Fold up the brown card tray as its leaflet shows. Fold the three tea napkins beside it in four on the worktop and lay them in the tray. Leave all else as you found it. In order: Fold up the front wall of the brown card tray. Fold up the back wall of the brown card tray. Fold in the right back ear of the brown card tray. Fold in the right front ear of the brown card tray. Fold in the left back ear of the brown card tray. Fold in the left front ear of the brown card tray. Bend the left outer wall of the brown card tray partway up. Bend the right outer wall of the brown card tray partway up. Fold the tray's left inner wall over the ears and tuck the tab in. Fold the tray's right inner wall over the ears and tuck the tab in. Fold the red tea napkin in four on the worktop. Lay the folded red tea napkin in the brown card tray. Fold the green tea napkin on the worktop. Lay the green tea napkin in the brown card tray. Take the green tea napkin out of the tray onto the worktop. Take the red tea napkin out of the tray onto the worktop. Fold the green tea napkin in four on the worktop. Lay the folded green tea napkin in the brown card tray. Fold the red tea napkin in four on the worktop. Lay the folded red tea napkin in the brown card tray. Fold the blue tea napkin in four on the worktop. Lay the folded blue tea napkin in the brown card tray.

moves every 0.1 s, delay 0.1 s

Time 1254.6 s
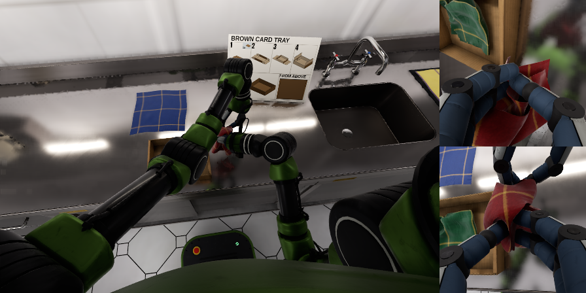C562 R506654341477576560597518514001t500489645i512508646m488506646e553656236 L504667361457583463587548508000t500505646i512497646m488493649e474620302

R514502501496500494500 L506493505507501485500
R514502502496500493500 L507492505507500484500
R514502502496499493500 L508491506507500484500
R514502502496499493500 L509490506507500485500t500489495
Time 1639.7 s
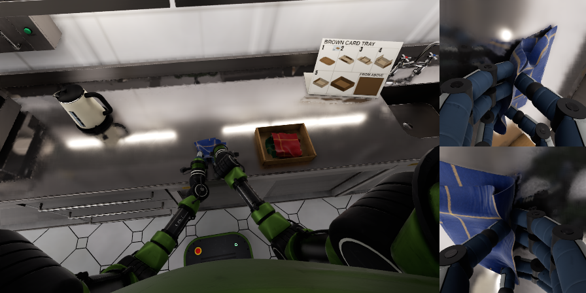C561 R494723359480594529509531405000t500489647i512506648m488507649e552656256 L478720356505572569486432572000t500509647i512493649m488493648e442656235

R500495500506500500500 L500496501495500499500
R500494500506500501500 L500496501494500499500
R500493500507500501500 L500495501494500499500
R500492500507500501500 L500495502494500499500
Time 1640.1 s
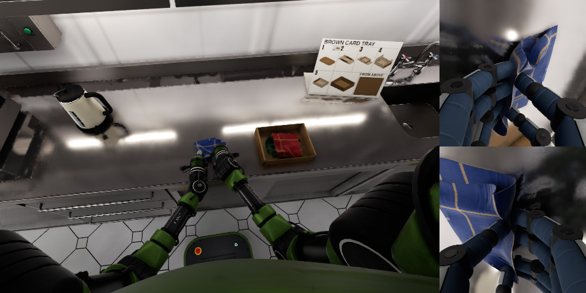C561 R494722359479592534509536407000t500489647i512505648m488506649e553656254 L478720357506576565485436576000t500509647i512493649m488493648e442656235

R500492501507500500500 L500494502494500499500
R500492501507500500500 L499494502493500499500
R500491502508499500500 L499493503493500499500
R500490502508499501500 L499493503493500499500
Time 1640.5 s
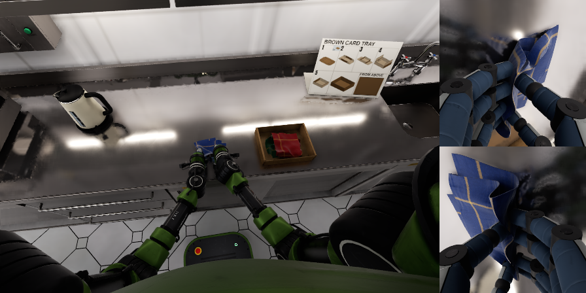C561 R493720360479589541509543410000t500491647i512504648m488505648e554656252 L478718357507580560485441580000t500509647i512492649m488493648e442656236

R500489502 L499492503493500499500
R500488503503500500500 L499491504492500499500
R500485505499500500500 L499487505492500499500
R500482507495500499500 L499483508491500499500
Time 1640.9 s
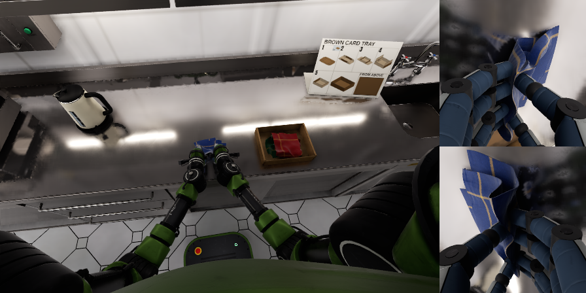C561 R493717361478586546509549413000t500491647i512504648m488505648e555656251 L478716358508584553484448584000t500509647i512492649m488493648e443656237

R499478510493500499500 L499479510491500499500
R498475511492500499500 L499476511491500499500
R498473513491500499500 L498474512491500499500
R498472513491500499500 L498472513491500499500
